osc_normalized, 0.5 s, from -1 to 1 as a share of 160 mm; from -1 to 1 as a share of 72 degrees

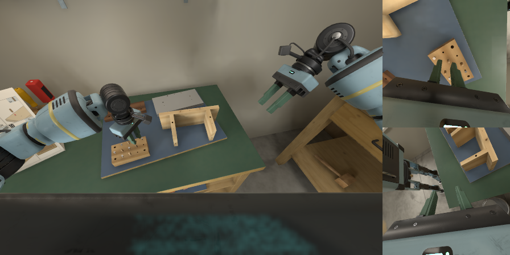R 450 -246 275, -24 56 -79, 97 11 -21, 45. L 440 229 102, 1 1 -100, -92 40 -1, 22. Base. Head 0 50. Camera 96 0 583, 64 0 -77, 0 -100 0

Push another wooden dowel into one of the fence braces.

[0.000, 0.000, 0.000, 0.000, 0.000, 0.000, 0.19, -0.025, 0.048, -0.097, -0.003, 0.002, -0.007, 0.60, 0.000, 0.000, 0.000, 0.000, 0.000]
